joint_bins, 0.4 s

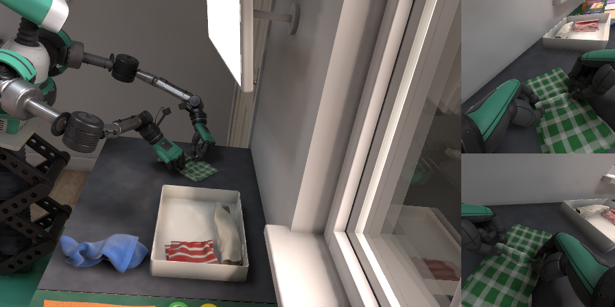R joints 88 28 -98 98 30 -76 132, 598 -30 14, 28 33 -90, 76 -65 0, 0, tips 16 40 123, 17 56 124, 7 45 62, -10 43 56, -22 42 51. L joints 88 22 -91 47 123 -50 -23, 656 45 15, -28 -32 -91, -76 65 1, 0, tips 16 -40 123, 17 -55 124, 7 -45 63, -10 -43 56, -22 -42 51. Torso joints 185. Base. Camera 620 -1492 808, 10 89 -44, 99 -4 13

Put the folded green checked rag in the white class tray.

131 130 131 132 131 124 126 0 128 128 128 128 128 128 128 128 128 128 128 128 128 128 128 132 131 128 135 126 127 134 0 128 127 128 128 128 128 128 128 128 128 128 128 128 128 128 128 128 128 128
